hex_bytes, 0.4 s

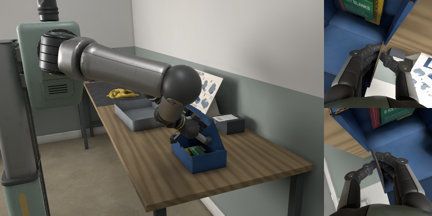R 159 463 1117, 71 57 41, -26 -33 91, 0, tips 0 -11 143, 23 2 144, 0 4 146, -23 6 147. L 100 457 1307, 73 68 10, -35 25 90, 0, tips 0 11 143, 23 0 145, 0 -4 145, -23 -8 146. Base. Camera 1425, -1 29 96, 100 5 0

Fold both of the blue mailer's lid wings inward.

8B87BC8157216457E7FFF8008008008008008008008008008008008008AE7F380B8A566678BFFF800800800800800800800800800800800800800800800
